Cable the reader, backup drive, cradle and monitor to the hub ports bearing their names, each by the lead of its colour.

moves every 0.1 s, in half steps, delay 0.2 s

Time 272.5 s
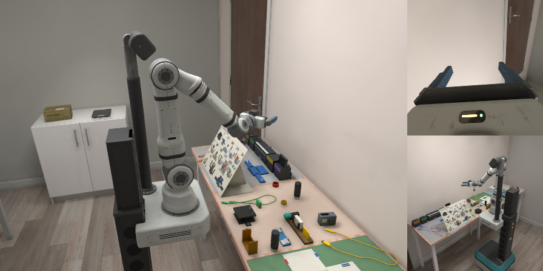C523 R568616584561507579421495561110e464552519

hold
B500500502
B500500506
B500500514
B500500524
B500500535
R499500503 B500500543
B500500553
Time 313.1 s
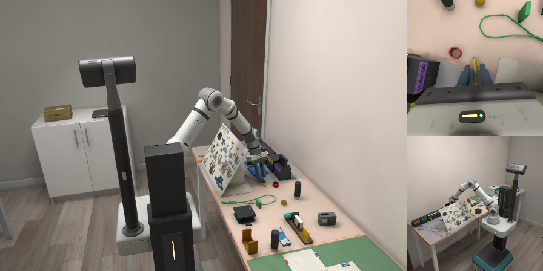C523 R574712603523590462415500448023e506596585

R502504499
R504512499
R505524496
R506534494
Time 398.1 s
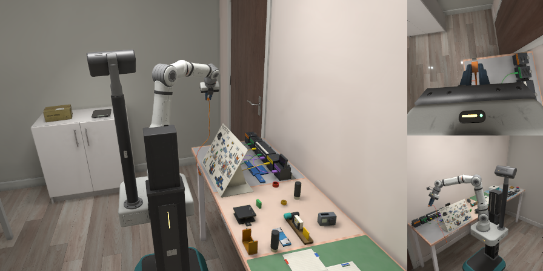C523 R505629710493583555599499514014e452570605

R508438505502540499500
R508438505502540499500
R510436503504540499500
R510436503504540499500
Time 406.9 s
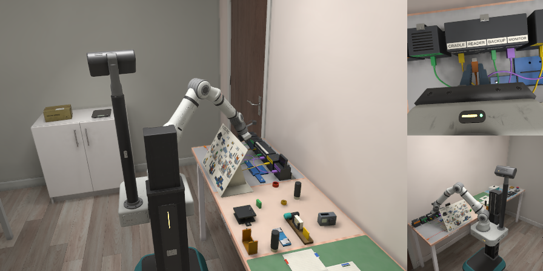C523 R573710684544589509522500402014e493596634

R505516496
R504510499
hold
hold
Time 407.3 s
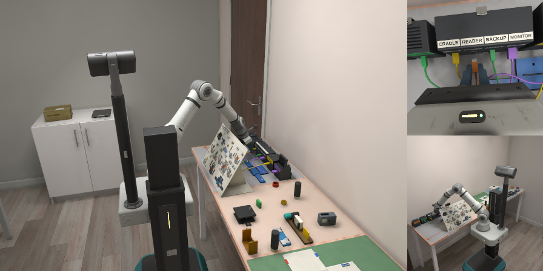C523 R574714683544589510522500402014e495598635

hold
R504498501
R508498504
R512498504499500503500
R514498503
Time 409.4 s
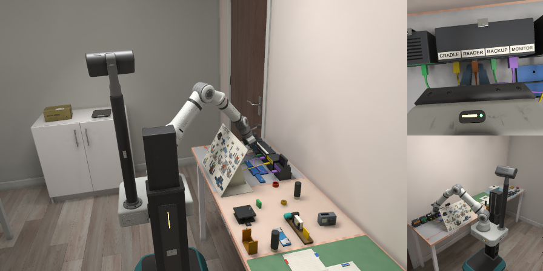C523 R579714685544589509522499402015e498602636

R530500506
R518500504503500497500
R506500500502500499500
R502500499
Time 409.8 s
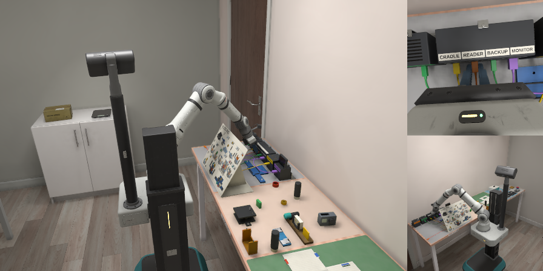C523 R579714685544589509522499402014e498601636

R499500498
R497500499500500500500
hold
hold
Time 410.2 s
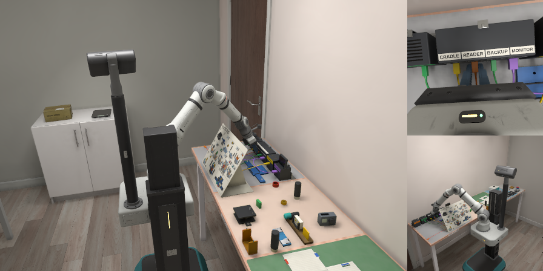C523 R579714685544589510522500402014e498601635

R497500499498500501512
hold
hold
hold
hold
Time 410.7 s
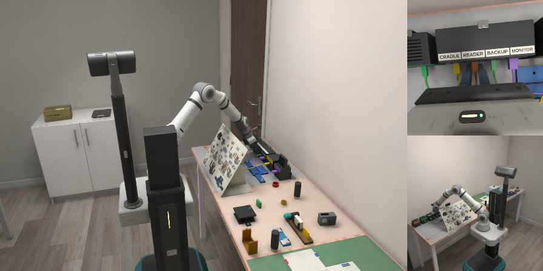C523 R579714684544589509522499402020e498601636

hold
R500498500
R497494499
R493490498
R486482503502496499500
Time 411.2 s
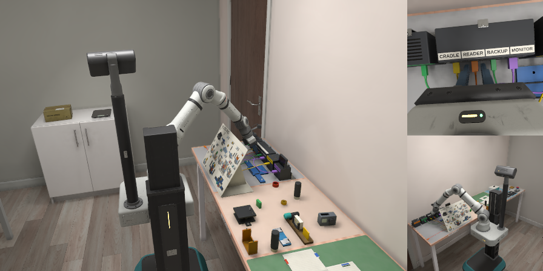C523 R579714684543590509522499402026e498601636

R480474509502490499500
R474472522502482499500
R471474536499476498500
R471476549501470497500
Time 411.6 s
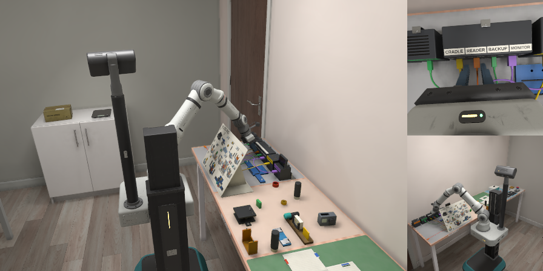C523 R575709686543589513528500404026e494597634

R469478556501468497500
R467478563501466497500
R464478571501464497500
R463478573504462499500
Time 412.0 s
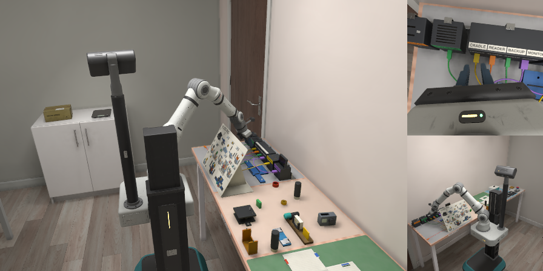C523 R569704697541588522548499412026e490595635

R459480570504460499500
R454482566502460499500
R448484561501460497500
R443486555504462499500
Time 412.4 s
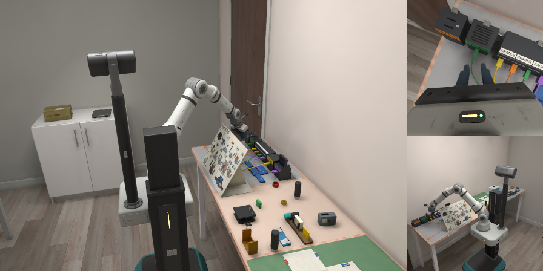C523 R561700712535588534570500429026e487595638

R437492550504462499500
R433498545504460499500
R428502543504460499500
R424504538502462499500
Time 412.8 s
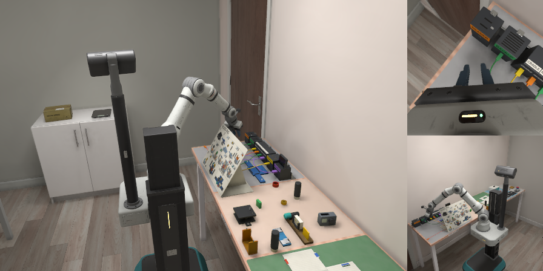C523 R549699722525586544587500450026e484594640

R420506537502462499500
R419508536504460499500
R422510532504460499500
R422512526503460501500
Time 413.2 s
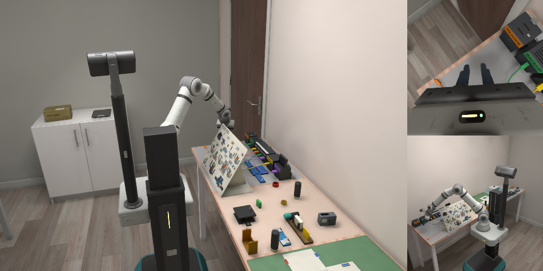C523 R535700729515586549596500471026e481593642

R423516522503460501500
R425518510504462501500
R426522501504462501500
R429524492503462501500
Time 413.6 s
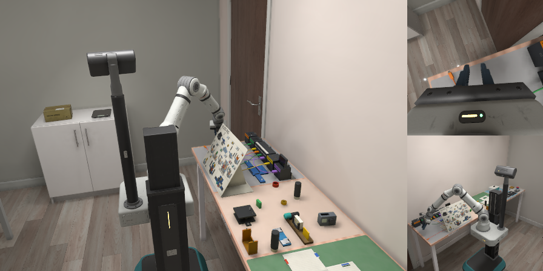C523 R517703735499584554600500502026e477594645

R431528487502462499500
R437528480502466499500
R447528477503470501500
R463520479503478501500
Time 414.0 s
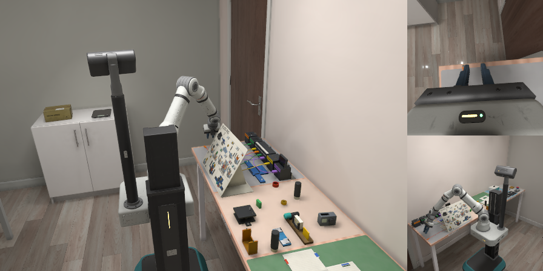C523 R505708733487584553597499525026e476594646

R477514485501486502500
R489506493500492500500
R497502497
R500500500
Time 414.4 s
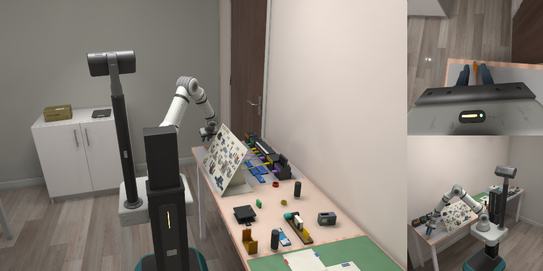C523 R498712729479583552592500538026e476594646

hold
hold
R501506502
R499514503
R498526505
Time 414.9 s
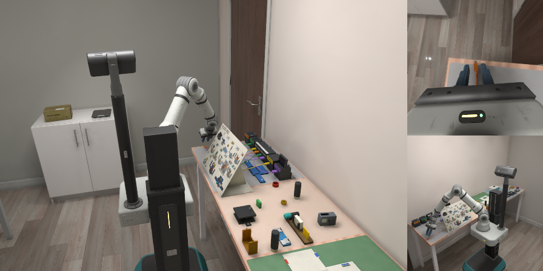C523 R498712730479583552592500538026e476595647

R498534507
R498538507
R498536505
R499528503
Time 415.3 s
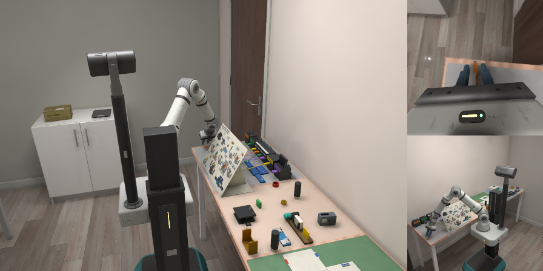C523 R497719731479583552592500538026e478598650

R500520500
R500512500
R500508500
hold
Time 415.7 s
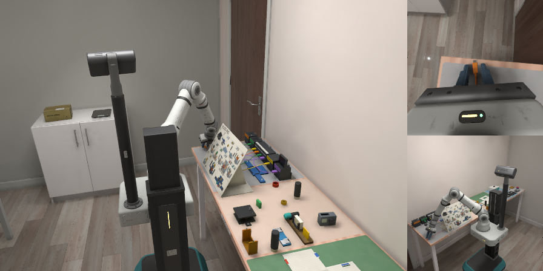C523 R497723731479583552592500538026e479601652

hold
R500506500500500500474
hold
hold
hold
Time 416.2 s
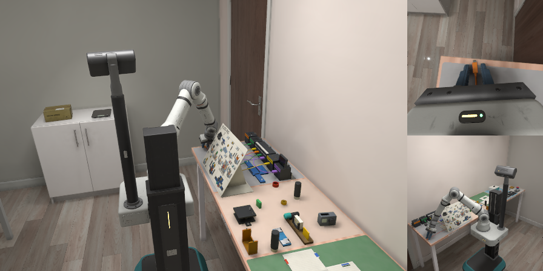C523 R497723731479583552592500538025e479601652

hold
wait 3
R500500500
R501492502498502501500
R505476502498508501500
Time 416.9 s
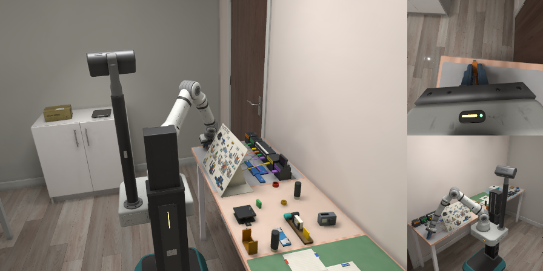C523 R497723731479583552592500539011e479601652

R509458501500516500500
R513444502500524500500
R515438501500528500500
R518434504500532500500
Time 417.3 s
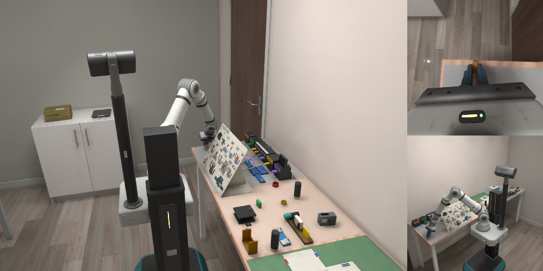C523 R499716731484583553596500529011e476596649

R522434503499536498500
R527438505499538498500
R536444504500538500500
R544454505500540500500
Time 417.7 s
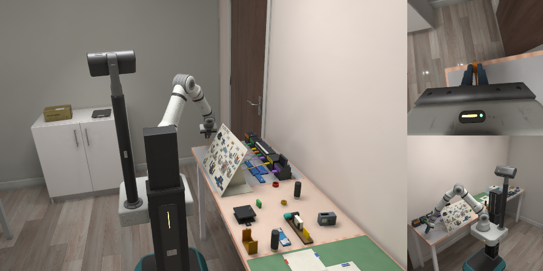C523 R503703732498583556600499505011e471589642

R551464505500540500500
R558474509500540500500
R567484508500540500500
R573492508500540500500
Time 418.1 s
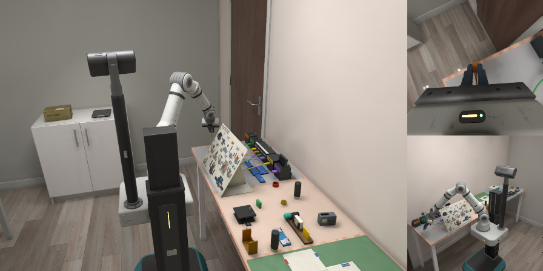C523 R513695733513583554598500478011e469587639

R577496506500540500500
R579500507500542500500
R579502507500542500500
R579500507500540500500
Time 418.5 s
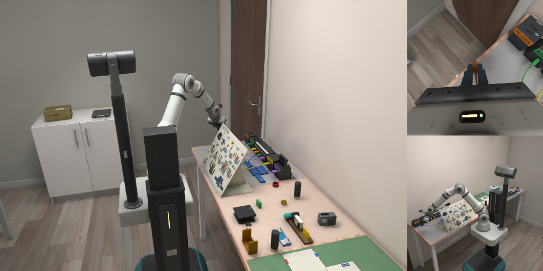C523 R526694734525583550589500455011e472589641

R579500506499540498500
R573506503499540498500
R568512505499542498500
R561520504502542499500
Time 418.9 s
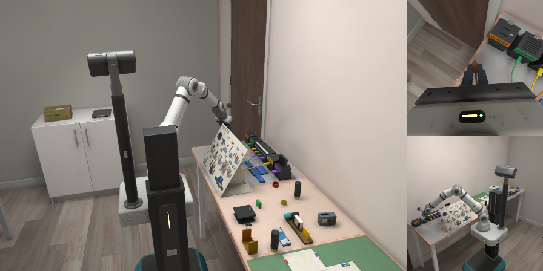C523 R542694736538583541573500432011e476594646

R554530502502540499500
R545540501500538500500
R537546502500538500500
R529552502500536500500
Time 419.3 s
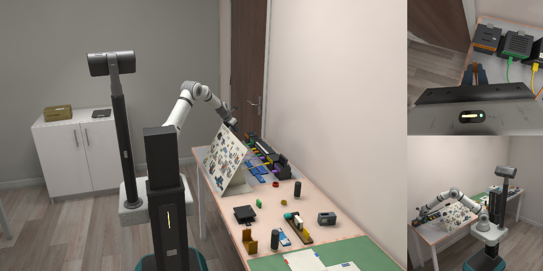C523 R555700736549583527549500413011e482604654

R522552501499532498500
R519548500499526498500
R517540500500522500500
R513524500500514500500
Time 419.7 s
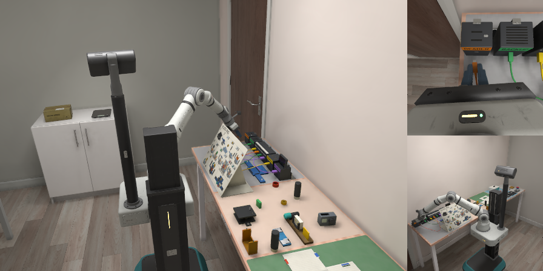C523 R560710737554583515528499404011e485614661

R509510501
hold
R502500499
hold
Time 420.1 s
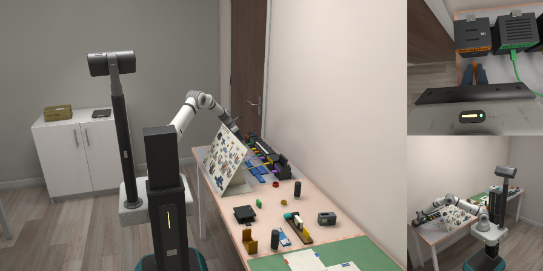C523 R562714737555583512522499402011e486618663

hold
R503500501
R507498502
R513498502
R516498503501500502500
R514500503
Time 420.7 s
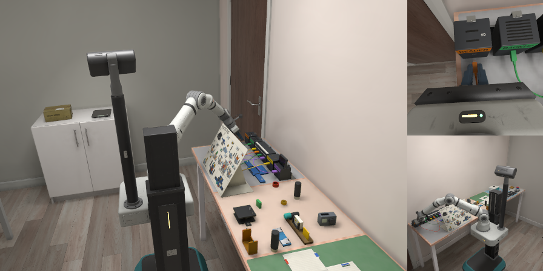C523 R563714737555583512522499402011e487619663

R511500502
R509498501
R509498501
R511500502
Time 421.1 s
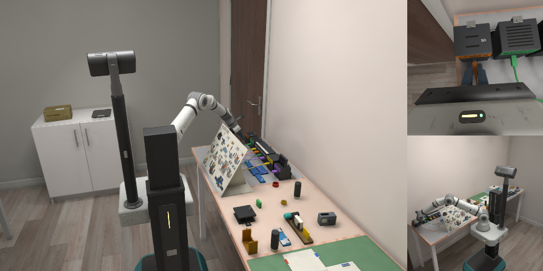C523 R566714737554583512522500402011e488620663

R514500503
R516500503501500497500
R518500504
hold
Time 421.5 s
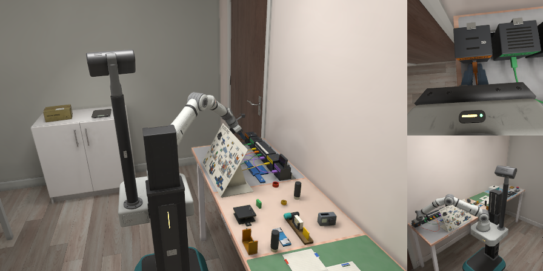C523 R567714737553584511522499402011e489621663

hold
hold
hold
hold
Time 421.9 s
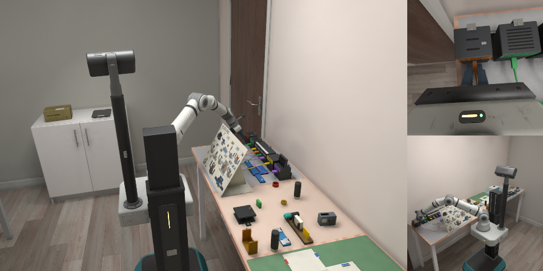C523 R567714738553584511522499402011e489622663

R518500502502500495500
R520500503
R527500505502500493500
R534502507501500491500
R539502509503500490500
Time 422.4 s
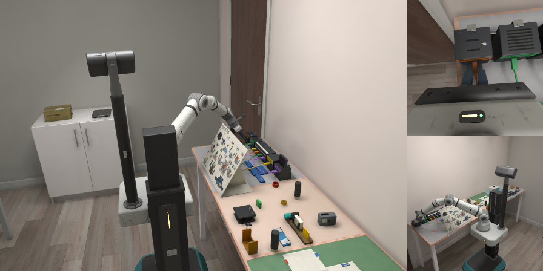C523 R568714738554583512522499402011e489622663

R541502508
R537502508
R527502505504500494500
R518500502503500497500
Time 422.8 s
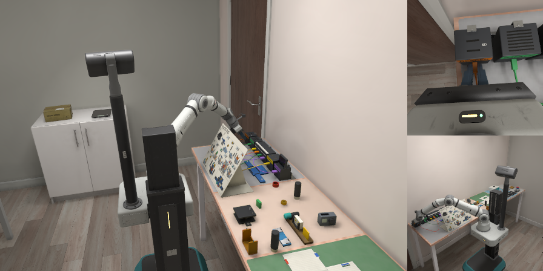C523 R568714738554583511522499402011e490623664

R506500500
R504500499501500497500
R502500499
hold
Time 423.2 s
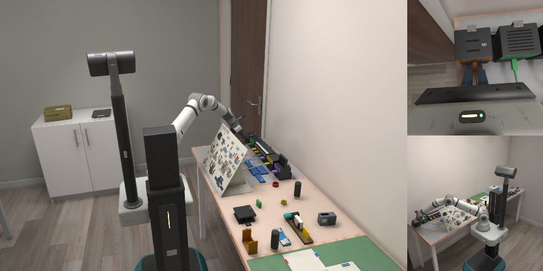C523 R568714738554583512522499402011e489621663

hold
R504500501
R509500501
R516500503
R520500503
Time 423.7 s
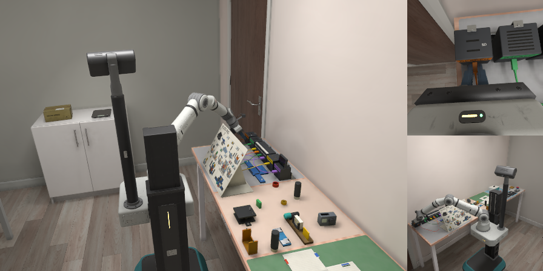C523 R568714738554583512522499402011e489622663

R518500502
R513500502
R506500500
R502500499
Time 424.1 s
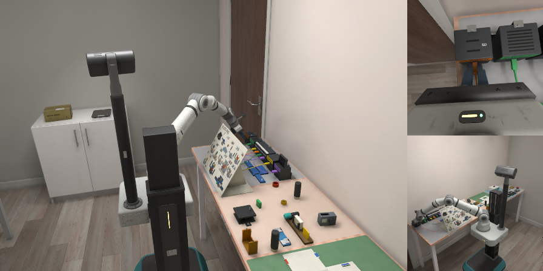C523 R568714738553584511522499402011e489622663

hold
hold
R499500498
R497500497
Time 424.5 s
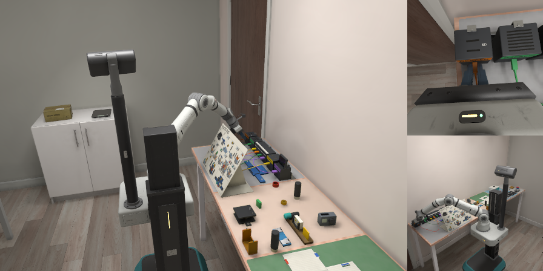C523 R568714738554583512522499402011e489621663

hold
hold
R497500497501500502512
hold
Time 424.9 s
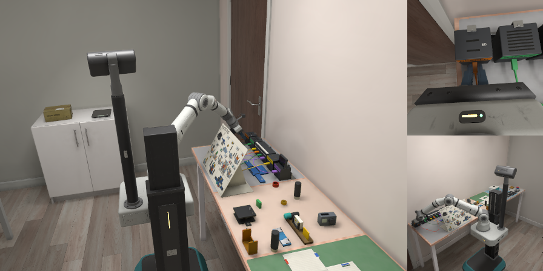C523 R568714738555583512522500402011e489621663

hold
hold
hold
hold
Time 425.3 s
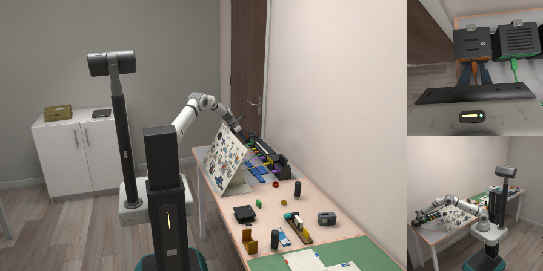C523 R567714737554583512522500403023e489621663

R498498501
R496494499
R493488498
R486478497
R477466496
R468450493
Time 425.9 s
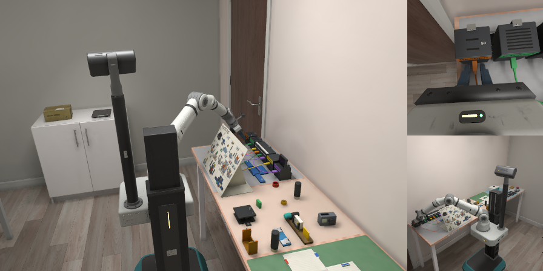C523 R567713737554583512522500403023e488620662

R461438491500500500537
R458432490
R458432490
R461432491
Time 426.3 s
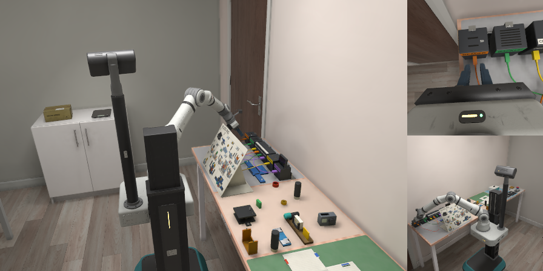C523 R561703736554583513522500403023e484612659

R463436492
R473452495
R482470496
R491486499
